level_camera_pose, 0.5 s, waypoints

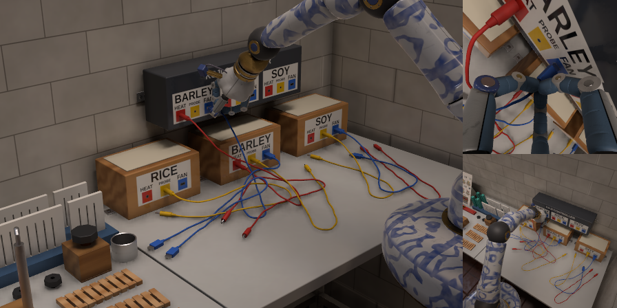R -40 544 1593, -43 78 46, 46 -25 85, 0, tips 0 -9 133, 5 3 130, -8 6 133. Base. Camera 1548, -1 38 92, 100 1 0
R490636648457578546546475585000t500500500i500500500m500500500 B500500500

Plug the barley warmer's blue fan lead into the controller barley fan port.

R489636650450567555549470582000t500511492i490494493m513491489
